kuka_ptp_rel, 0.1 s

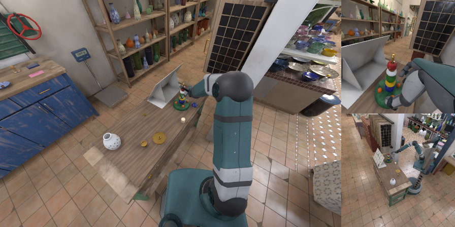R joints -11 35 103 -6 46, 696 157 234, 22 48 -85, 91 -41 1, 39, tips 16 5 123, 16 75 107, 6 44 75. Torso joints 681. Base. Head 7 52. Camera 15 182 847, 62 7 -79, 12 -99 0

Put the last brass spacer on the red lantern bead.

PTP_REL {A1 -1.85, A2 0.91, A3 0.71, A4 -1.70, A5 0.10}
GRIP(28.4)
SET_thumb({thumb_x 0.3, thumb_y 3.5, thumb_z -5.7})
